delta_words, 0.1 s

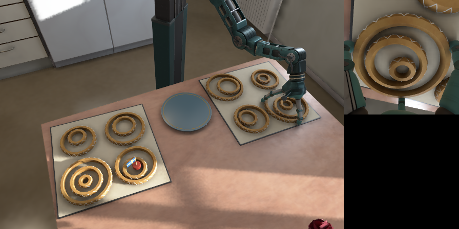R 526 943 818, 0 100 0, -26 0 97, 148, tips 0 -105 139, 91 53 139, -91 53 139. Base. Camera 948, 0 78 63, 100 0 0

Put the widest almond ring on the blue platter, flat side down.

R down 1 tipaway 0t500510505i488493508m512493508 B500500500
